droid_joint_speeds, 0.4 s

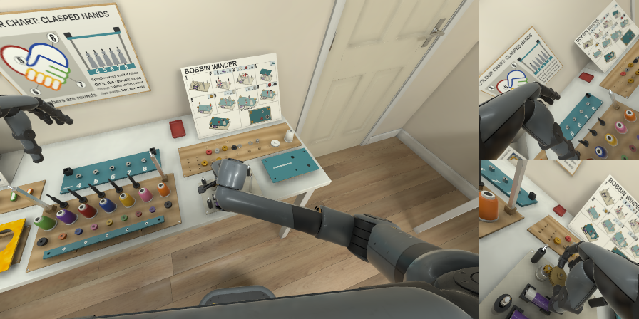R joints 28 24 -62 101 4 -70 60, 511 29 25, 0 0 -100, 97 24 0, 18, tips 17 22 108, 26 69 109, 6 44 68, -13 40 60. L joints 3 58 22 131 59 -96 24, 480 400 324, 0 1 -100, -100 -1 0, 96, tips 17 13 122, 29 -106 123, 6 -107 125, -18 -107 121. Torso joints 704. Base. Head -5 52. Camera 125 -6 646, 61 -5 -79, -9 -100 0

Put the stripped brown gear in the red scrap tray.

[0.07, 0.04, 0.04, 0.15, 0.09, -0.14, -0.02, 0.97, 0.001, 0.003, -0.002, 0.000, -0.003, -0.001, 0.000, 0.001, -0.010, 0.000, 0.004, -0.007, 0.00, 0.00, 0.00, 0.00, 0.00, 0.00, 0.00, 0.00, 0.000, 0.000, 0.000, 0.000, 0.000, 0.000, 0.000, 0.000, 0.000, 0.000, 0.000, 0.000, -0.001, 0.000, 0.000, 0.000, 0.00, 0.00]
